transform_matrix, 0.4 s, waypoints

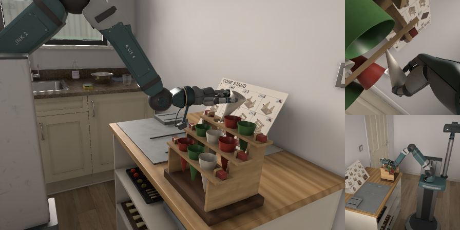R -136 -672 294, -77 -63 10, 64 -77 0, 28, tips 15 17 125, 15 77 126, 7 43 72. Base. Camera -702 -129 473, 83 -47 -31, -48 -88 4
matrix: -0.081 0.635 -0.768 -0.136 -0.066 -0.772 -0.632 -0.672 -0.995 0.000 0.104 0.294; gripper: 0.028; thumb: 0.015 0.017 0.125; index: 0.015 0.077 0.126; middle: 0.007 0.043 0.072
base: 0.000 0.000 0.000

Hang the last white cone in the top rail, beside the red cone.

matrix: -0.079 0.640 -0.764 -0.126 -0.065 -0.768 -0.637 -0.662 -0.995 -0.001 0.103 0.270; gripper: 0.025; thumb: 0.015 0.020 0.125; index: 0.015 0.074 0.126
